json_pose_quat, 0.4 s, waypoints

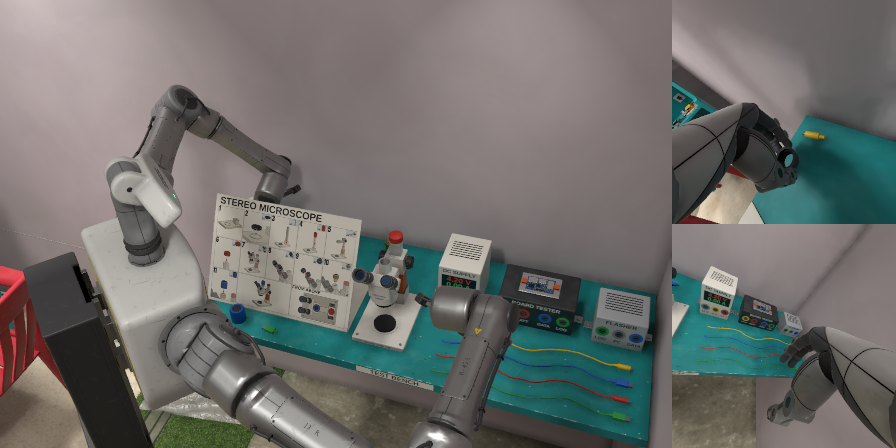R 584 -359 289, -1 1 -100, 99 17 -1, 69, tips 12 8 134, 26 94 136, 7 94 135, -11 44 71. L 479 542 45, 1 0 -100, 17 -98 0, 30, tips 15 -26 134, 25 -71 135, 6 -72 136, -11 -44 65. Base. Camera -55 -1056 1362, 34 70 -62, 87 -48 -7
{"right": {"position": [0.584, -0.359, 0.289], "rotation": [0.005, -0.645, -0.765, 0.001], "gripper": 0.069, "thumb": [0.012, 0.008, 0.134], "index": [0.026, 0.094, 0.136], "middle": [0.007, 0.094, 0.135], "ring": [-0.011, 0.044, 0.071]}, "left": {"position": [0.479, 0.542, 0.045], "rotation": [0.002, 0.996, 0.087, 0.005], "gripper": 0.030, "thumb": [0.015, -0.026, 0.134], "index": [0.025, -0.071, 0.135], "middle": [0.006, -0.072, 0.136], "ring": [-0.011, -0.044, 0.065]}, "base": [0.000, 0.000, 0.000]}

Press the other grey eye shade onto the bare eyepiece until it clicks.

{"right": {"thumb": [0.012, 0.009, 0.134], "index": [0.026, 0.093, 0.136]}, "left": {"position": [0.481, 0.506, 0.123], "rotation": [0.012, 0.986, 0.163, 0.043], "gripper": 0.015, "thumb": [0.015, -0.042, 0.130], "index": [0.024, -0.064, 0.133], "middle": [0.007, -0.064, 0.133], "ring": [-0.011, -0.045, 0.061]}}
